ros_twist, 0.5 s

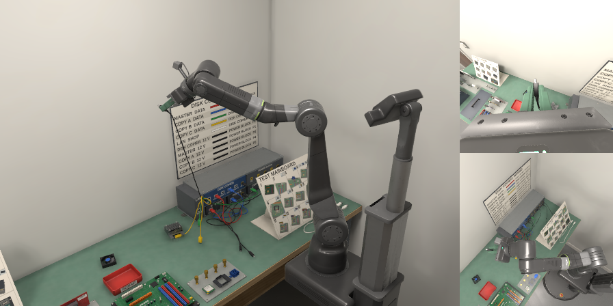R 565 344 690, 71 37 -60, 46 -89 1, 10. Base. Camera -664 1061 1189, 69 -57 -44, -65 -76 -4

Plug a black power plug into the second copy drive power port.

twist: {linear: {x: -0.091, y: -0.030, z: 0.102}, angular: {x: 0.04, y: -0.07, z: -0.02}}
gripper: {position: 0.000}
cmd_vel: {linear: {x: 0.000, y: 0.000}, angular: {z: 0.000}}
